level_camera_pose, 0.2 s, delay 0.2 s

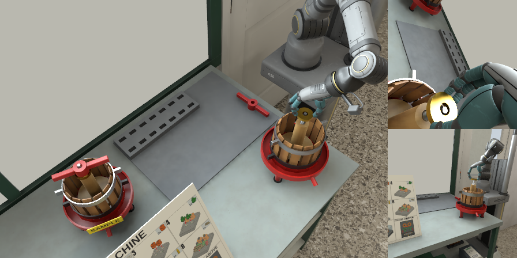R 262 767 611, 1 100 5, -96 0 28, 37, tips 13 13 104, 20 62 105, 5 62 105. Base. Camera 1024, -5 80 59, 100 6 0
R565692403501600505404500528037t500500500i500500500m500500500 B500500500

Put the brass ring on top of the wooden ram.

R565699403501600505404500528022t501518497i499492498m500491497
